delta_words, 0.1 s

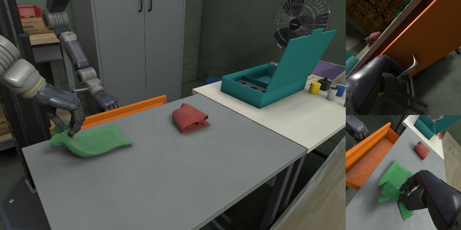R -270 360 547, -5 100 -3, 83 5 56, 0, tips 15 45 121, 21 59 126, 4 59 126, -12 51 122, -28 53 109. L -246 554 897, 29 94 -18, -62 33 71, 0, tips 16 -53 119, 22 -58 126, 4 -51 125, -13 -58 123, -28 -71 109. Base. Camera 1262, 2 49 87, 100 -3 0

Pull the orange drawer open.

R left 1 up 1 away 1 tipaway 0t505532480i499474488m501487494r500500500l500500500 L left 24 away 34 tipaway 0t503482489i498521491m501509495r501508497l500502500 B500500500
